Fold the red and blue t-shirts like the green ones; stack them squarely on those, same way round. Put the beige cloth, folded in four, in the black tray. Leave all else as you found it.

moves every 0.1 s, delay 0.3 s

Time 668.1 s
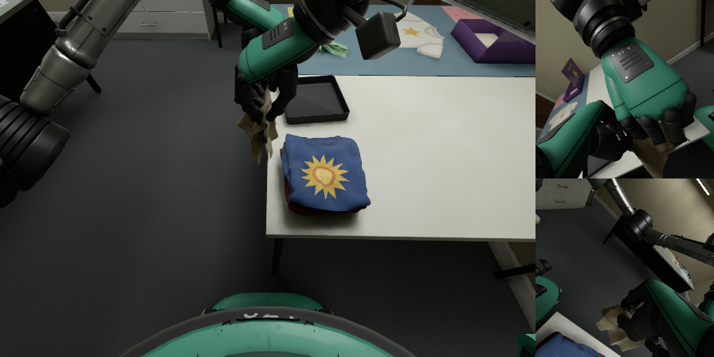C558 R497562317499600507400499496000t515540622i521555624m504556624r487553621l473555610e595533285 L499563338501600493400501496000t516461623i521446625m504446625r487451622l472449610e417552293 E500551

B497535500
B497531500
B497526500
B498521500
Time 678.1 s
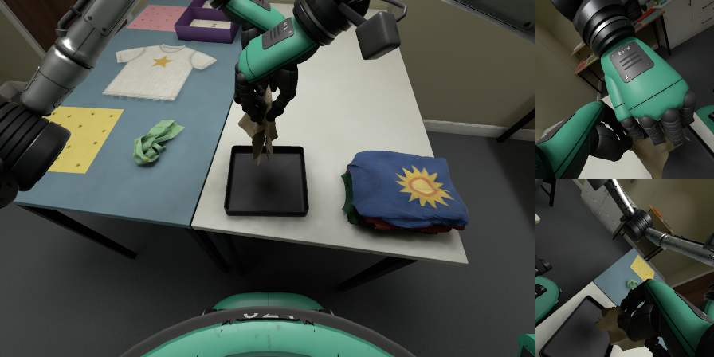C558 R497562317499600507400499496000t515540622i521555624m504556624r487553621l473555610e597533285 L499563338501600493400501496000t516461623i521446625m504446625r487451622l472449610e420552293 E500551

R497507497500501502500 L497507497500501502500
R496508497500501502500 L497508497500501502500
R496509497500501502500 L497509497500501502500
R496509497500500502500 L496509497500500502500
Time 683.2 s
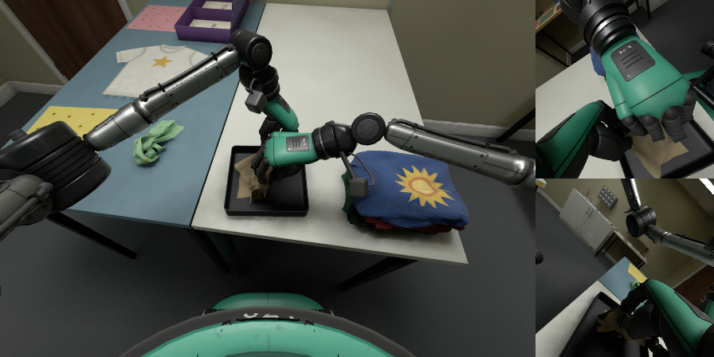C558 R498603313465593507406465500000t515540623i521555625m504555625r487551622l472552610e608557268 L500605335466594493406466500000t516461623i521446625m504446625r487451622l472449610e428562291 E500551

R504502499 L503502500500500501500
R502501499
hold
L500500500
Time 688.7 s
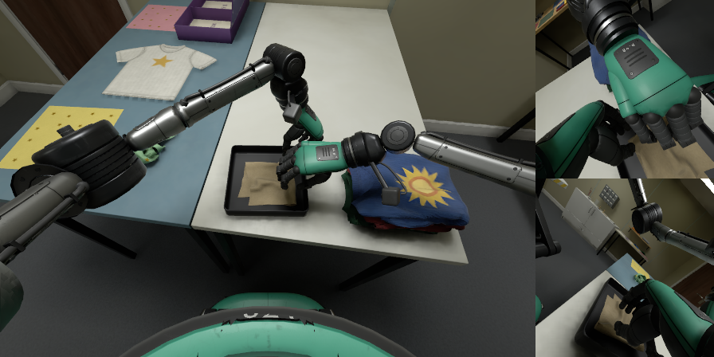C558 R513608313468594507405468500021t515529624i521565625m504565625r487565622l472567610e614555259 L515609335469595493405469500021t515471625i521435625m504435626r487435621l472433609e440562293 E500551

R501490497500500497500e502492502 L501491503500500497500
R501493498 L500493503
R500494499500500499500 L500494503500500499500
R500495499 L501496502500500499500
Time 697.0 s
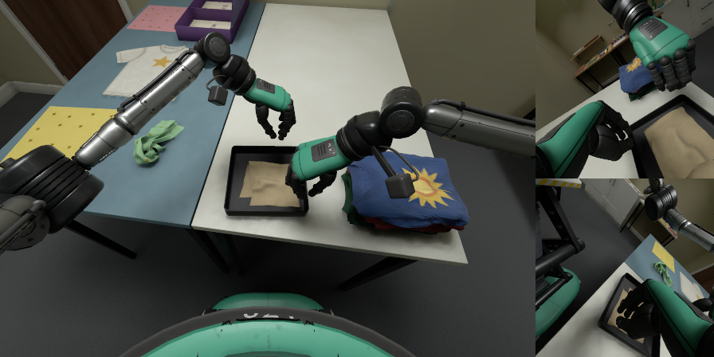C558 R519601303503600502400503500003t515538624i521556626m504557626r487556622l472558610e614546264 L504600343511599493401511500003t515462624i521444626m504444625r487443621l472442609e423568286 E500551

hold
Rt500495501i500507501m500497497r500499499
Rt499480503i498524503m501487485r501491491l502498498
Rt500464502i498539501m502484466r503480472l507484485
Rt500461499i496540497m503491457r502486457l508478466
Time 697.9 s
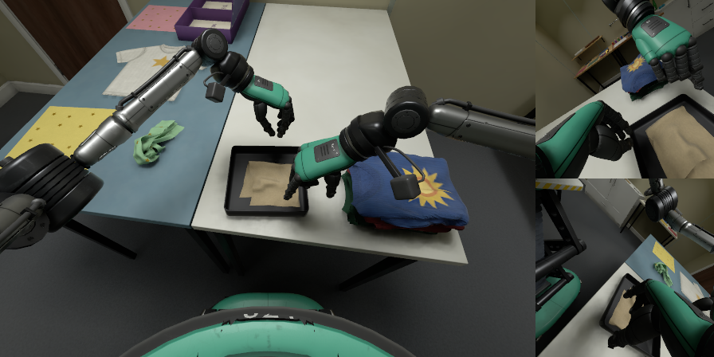C558 R519600303503600501400503500055t515500626i518599626m506541584r490537584l480538585e615546264 L504600344511599493401511500003t515462624i521444626m504444625r487443621l472442609e423568287 E500551

Rr500501497l500500498
Rt500503501i500497501m500501498l500501497 L498500500
R497499501500501501500t500508501i500492500 L491497500501498500500
R494499502500502501500t500513501i500489500 L483494501501495499500
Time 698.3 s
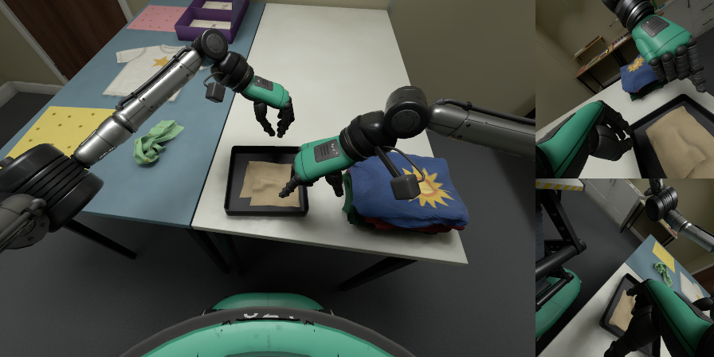C558 R519600303503600501400503500070t515488623i515602625m506543575r490540568l479538563e615546264 L504600344511599493401511500003t515462624i521444626m504444625r487443621l472442609e423568287 E500551

R491500503500503501500t500513500i500490499 L476492501502493499500
R490500504500504501500t500511500i500490500 L472492501502492498500
R489500504500504501500t500512500i500487500 L469491501503491498500
R488499504500504501500t500514500i500487500 L468491501503490498500e470498484
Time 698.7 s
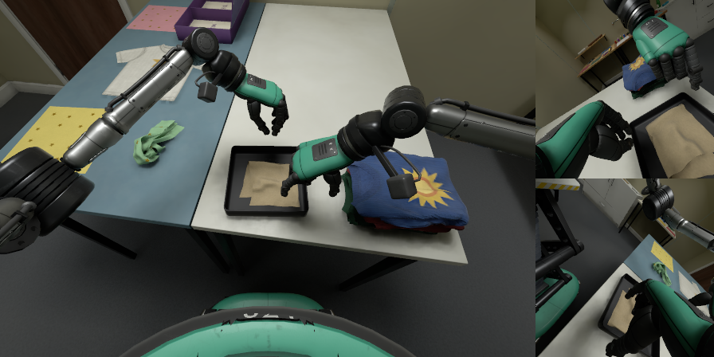C558 R518600303503600501400503502054t515498624i515592625m506544574r490540566l478539560e614546264 L499598345512599494401512496003t515462624i521444626m504444625r487443621l472442609e420568285 E500551

R487499504500504501500t500512500i500489500 L466490500503490498500
R487500505500505501500t500510500i500495500 L465490500503489498500
R486500505500505501500t500502500i500497500e492500510 L465490499502487498500
R486500505500506501500t500502500 L466491497501486498500
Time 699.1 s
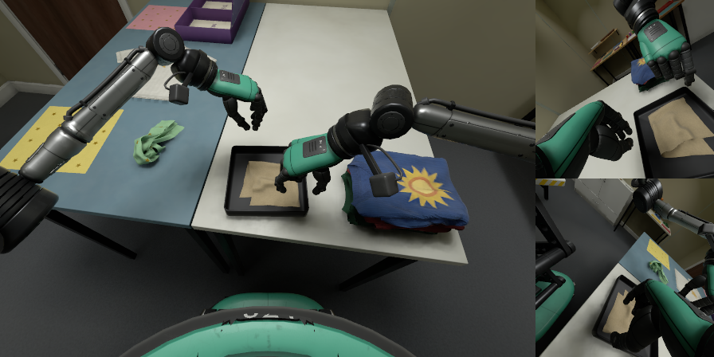C558 R513600305501600501400501508032t515514624i515577625m506544574r490540566l478539560e612548267 L487595345515599501403515484003t515462624i521444626m504444625r487443621l472442609e409568279 E500551

R486499505500506501500i500497500 L466492494501485498500
R486500505500506501500t501509498i501490498m500500498r500500498l501500498 L467493492501485498500
R486501504500506500500t500502500i500498500m499500500r500500499l500500499 L468493490501485498500
R486503504500506500500i499503500m500500501r500499500 L470493489501485498500
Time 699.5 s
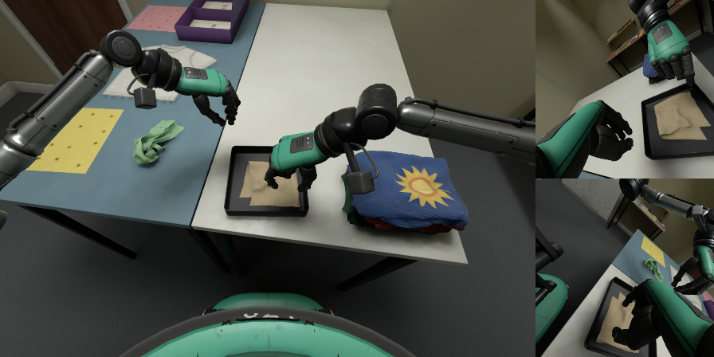C558 R508600307500600500401500515024t515519624i515573625m506544574r490540566l478539560e609548271 L473591345518598506408519467003t515462624i521444626m504444625r487443621l472442609e397567270 E500551

R486505505500507500500r500500501 L472494488501486498500
R486506505500507500500 L474495487501487498500
R486508504500507500500t500499500 L477496487501488498500
R487509504501506500500 L480497487501489498500
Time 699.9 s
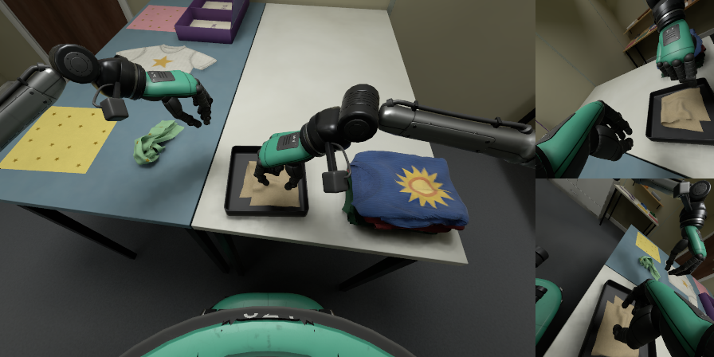C558 R502601309500600500403500523020t515522624i515571625m506543574r490540566l478539559e605550274 L460588341518598512417522448003t515462624i521444626m504444625r487443621l472442609e386563258 E500551

R488510504501506500500 L484497488501491499500
R489511504500506500500 L487498490500493499500
R489512503500506500500 L493499494500496499500
R489512503500505500500 L497500498
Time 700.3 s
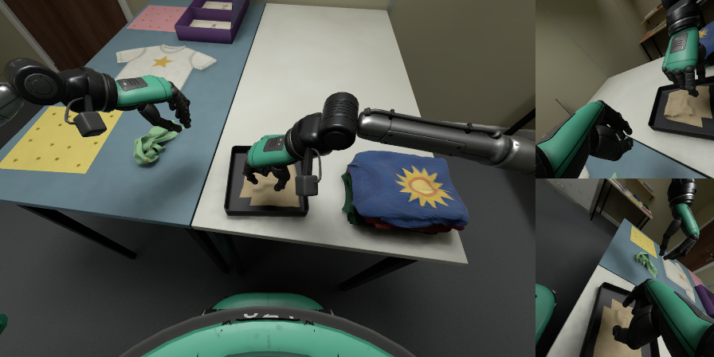C558 R497604311500600500405500532022t515521624i515573625m506544575r490540566l478539559e601553278 L451587336519597517428525436003t515462624i521444626m504444625r487443621l472442609e377555246 E500551

R490511503501505500500
R491511503500505501500 L500500500
R493510503500504501500
R493510502500504500500
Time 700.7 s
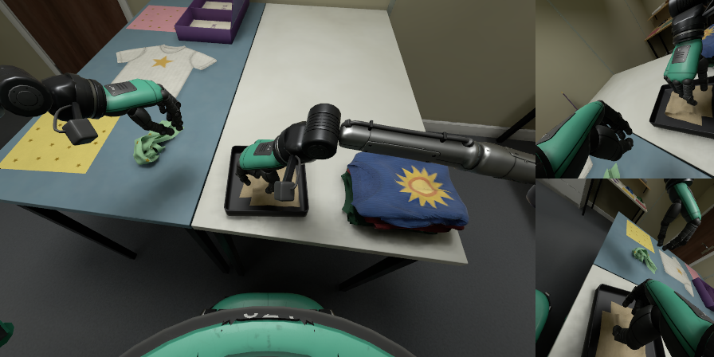C558 R492609312500600500408500540022t515521624i515573625m506544575r490540566l478539559e596557280 L448586334519596518431526432003t515462624i521444626m504444625r487443621l472442609e374549241 E500551

R494509501501504500500
R495508501501503500500
R497504501
hold
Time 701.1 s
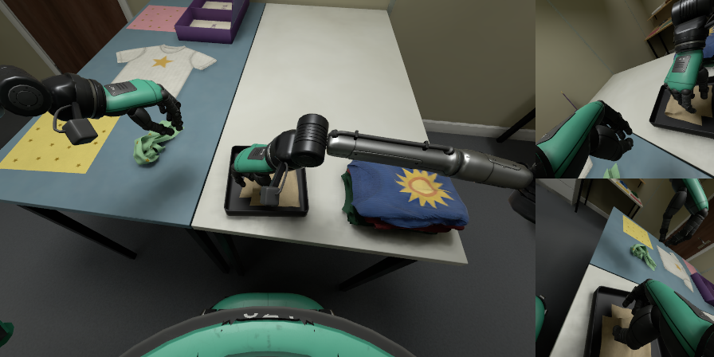C558 R489613313500600500411500545022t515521624i515573625m506544575r490540566l478539559e593560280 L448586334519597518431526432003t515462624i521444626m504444625r487443621l472442609e374549241 E500551

hold
R500502500
R500504500
R500506499
R500507499
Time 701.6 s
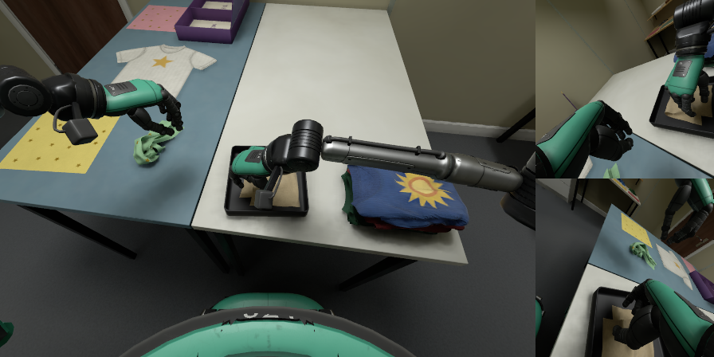C558 R488615314499600501412499547022t515521624i515573625m506544575r490540566l478539559e592562281 L448586334519597518431526432003t515462624i521444626m504444625r487443621l472442609e374549241 E500551

R500508500e499500501
R501509500
R501509500
R500509500
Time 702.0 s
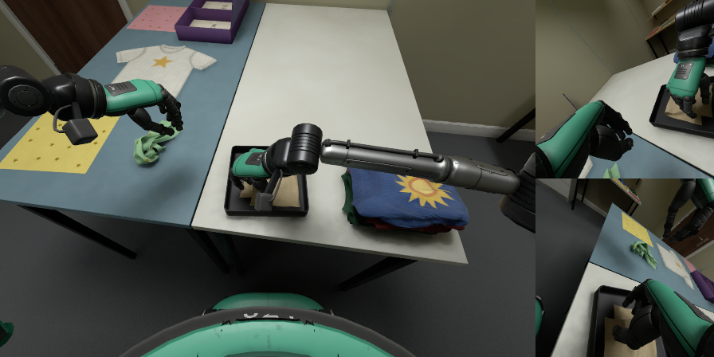C558 R488617314499600500412499547022t515521624i515573625m506544575r490540566l478539559e591563280 L448586334519597518431526432003t515462624i521444626m504444625r487443621l472442609e374549241 E500551

R499508500
R500508500
R500507500
R500506500
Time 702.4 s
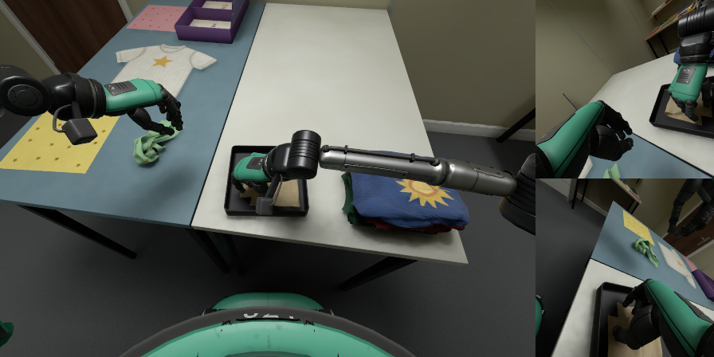C558 R488621314499600500412499547022t515521624i515573625m506544575r490540566l478539559e591563280 L448586334519597518431526432003t515462624i521444626m504444625r487443621l472442609e374549241 E500551

hold
hold
Rt500503500i500498500
Rt500505500i500493500
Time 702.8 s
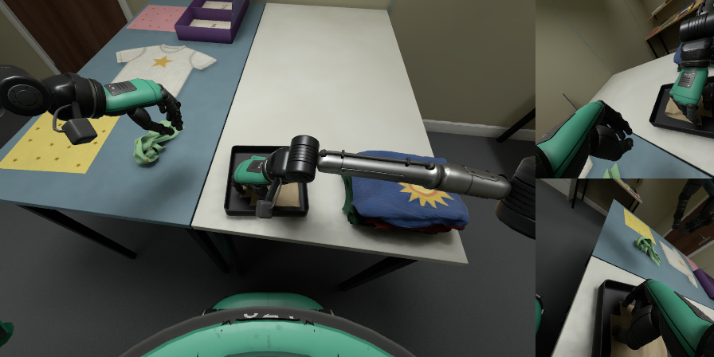C558 R488624314499600501412499547023t515521624i515573625m506544575r490540566l478539559e591564280 L448586334519597518431526432003t515462624i521444626m504444625r487443621l472442609e374549241 E500551

Ri500491500
Ri500496500
Rt500506500i500496500
R500502500
Rt501507499i501495499m500500499
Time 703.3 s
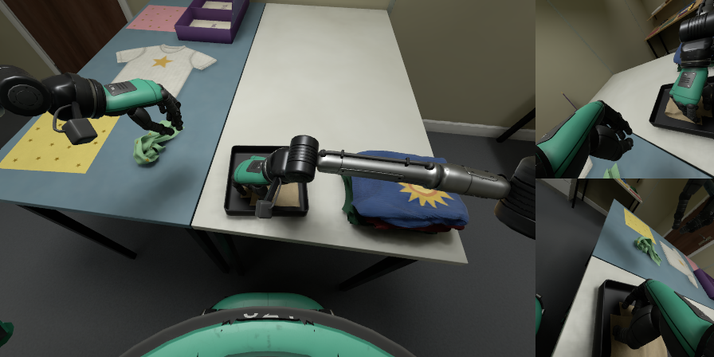C558 R488624314500600501412500547018t515522625i515566625m507544575r490540566l478539559e590564280 L448586334519597518431526432003t515462624i521444626m504444625r487443621l472442609e374549241 E500551

Rt502520495i503484495m500500497r500500498l501500498
Rt503531490i504475490r500500497
Rt503529490i504477490m500500497r500500497l501500497
Rt501515494i502488495m500500497r500500497
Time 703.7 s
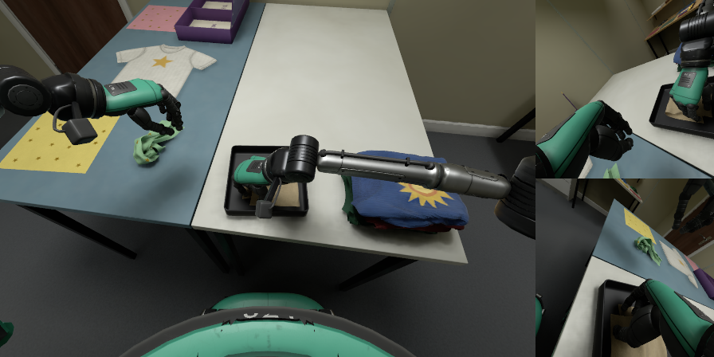C558 R488624314500600500412500547016t514522625i515563625m507544574r490540566l478539559e591564280 L448586334519597518431526432003t515462624i521444626m504444625r487443621l472442609e374549241 E500551

Rt502512496i501492497m500500497r500500497l501500498
Rt502506499i500497500m500500497r500500497l500500498
Rt502503500i500500501m500500497r500500497l500500498
Rt502501500i500501501m500500497l500500498
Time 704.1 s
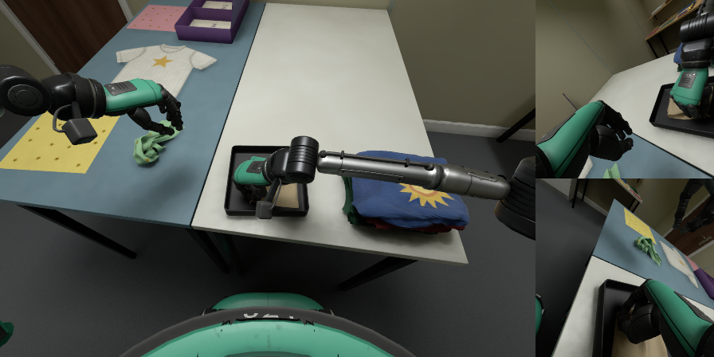C558 R488624314500600500412499547000t514538621i518549621m507544570r490540563l479540556e591564279 L448586334519597518431526432003t515462624i521444626m504444625r487443621l472442609e374549241 E500551

Rt502500501i499502502m500500497r500501498l500501498
Rt502499501i499503502m500501498
Rt501498501i499503501m500500501r499502500l500501500
Ri500501501m500500503r500501502l500500502
